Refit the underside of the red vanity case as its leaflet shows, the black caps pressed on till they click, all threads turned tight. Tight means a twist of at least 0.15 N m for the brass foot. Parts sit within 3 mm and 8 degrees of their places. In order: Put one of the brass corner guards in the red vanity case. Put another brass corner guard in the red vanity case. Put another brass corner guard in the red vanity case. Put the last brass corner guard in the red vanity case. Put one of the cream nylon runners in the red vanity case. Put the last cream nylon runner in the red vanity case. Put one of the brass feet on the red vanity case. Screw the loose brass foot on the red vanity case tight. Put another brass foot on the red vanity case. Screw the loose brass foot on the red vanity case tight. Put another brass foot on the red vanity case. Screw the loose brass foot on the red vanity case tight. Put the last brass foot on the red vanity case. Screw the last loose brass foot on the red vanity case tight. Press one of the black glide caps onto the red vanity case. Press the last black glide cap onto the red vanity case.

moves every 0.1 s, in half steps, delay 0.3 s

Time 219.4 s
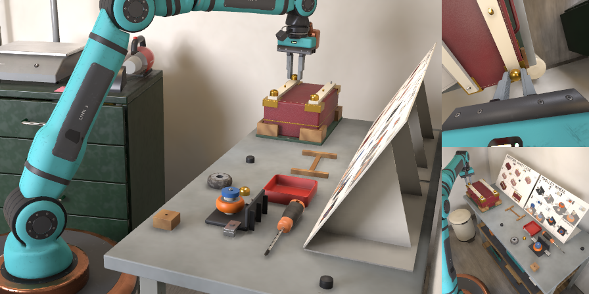C519 R562599707500600500422500563023

R497496501500642500500
R497496501500642500500
R497496501500640500500
R497496501500640500500
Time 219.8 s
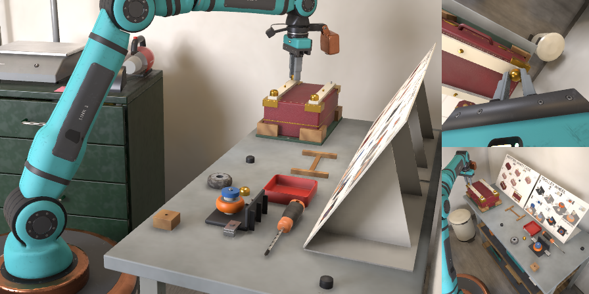C519 R562599707500600500490500600023

R497496501500642500500
R497496501500642500500
R497496501500642500500
R497496501500642500500
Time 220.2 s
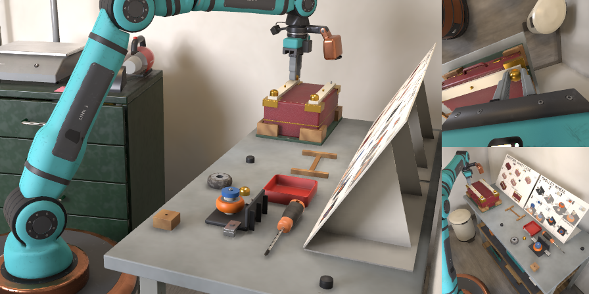C519 R562599707500600500571500571023

R497496501500642500500
R497496501499642502500
R497496501499618502500
R497496501499576502500
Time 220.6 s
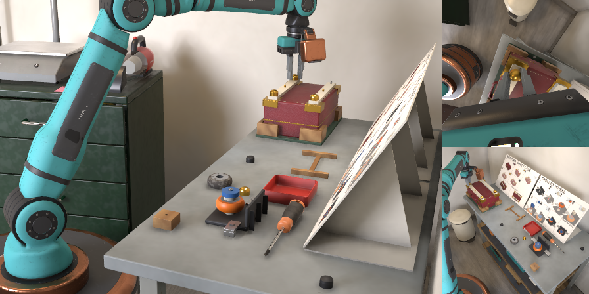C519 R562599707500600500600500499023

hold
hold
hold
hold
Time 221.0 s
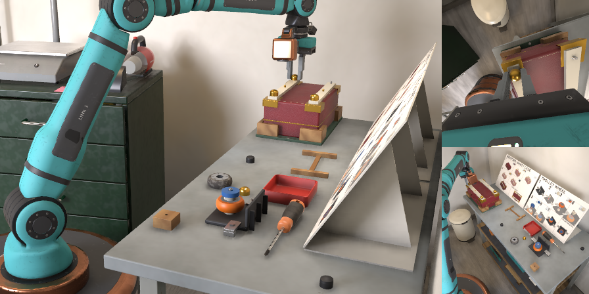C519 R562599707500600500586500449023

R497496501500500500510
R497496501500500500509
hold
hold
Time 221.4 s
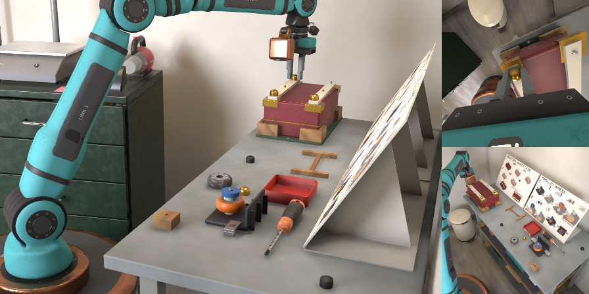C519 R562599707500600500586500448033

R497496498500498500500
R497496498500484500500
R497498498500464500500
R497498501501428498500
R497498501501396498500
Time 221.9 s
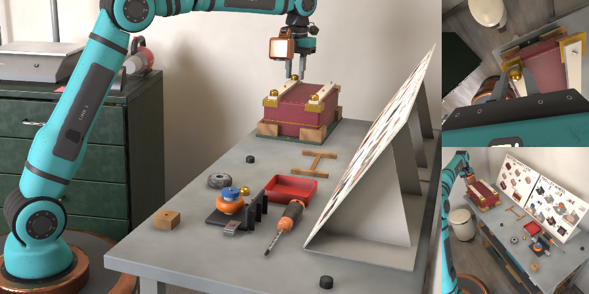C519 R562599707500600500588500452032

R497496501500374500500
R497496501500364500500
R497498501500360500500
R497498501500358500500
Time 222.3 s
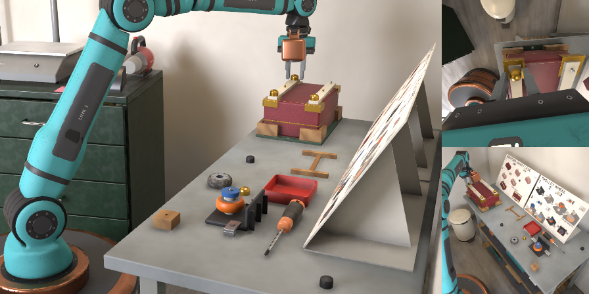C519 R562599707500600500600500506032

R498498499501358498500
R498496499501358498500
R498496499501358498500
R496496500500358500500
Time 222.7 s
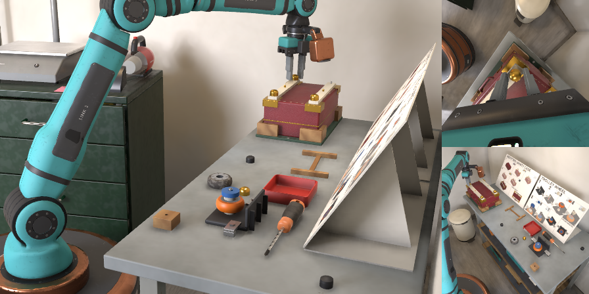C519 R562599707500600500573500568032

R496498500500358500500
R497498501500358500500
R497496501501358498500
R497496501501360498500
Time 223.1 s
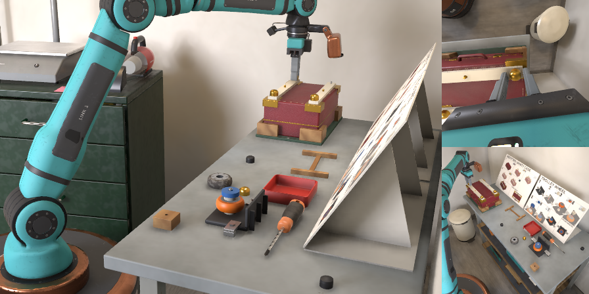C519 R562599707500600500503500600032

R498496499502360501500
R498498499500360500500
R498498499500358500500
R496498500500358500500
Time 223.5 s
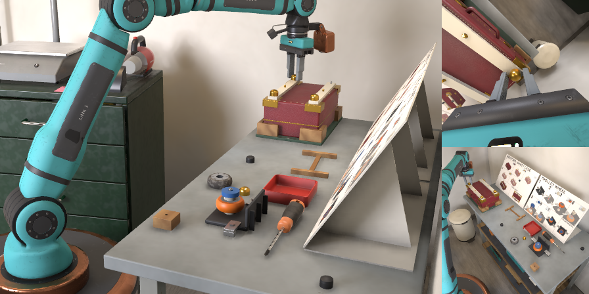C519 R562599707500600500424500565032

R496496500500358500500
R497496501500358500500
R498496499500358500500
R498496499500358500500
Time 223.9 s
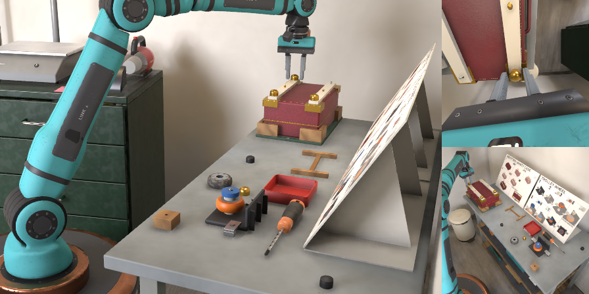C519 R562599707500600500400500502032

R498496499500360500500
R497498501499360502500
R497498501499358502500
R497498501500366500500
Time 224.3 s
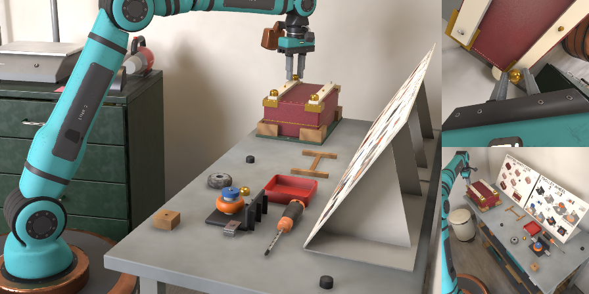C519 R562599706501600500436501423032

R497496501500402500500
hold
hold
hold
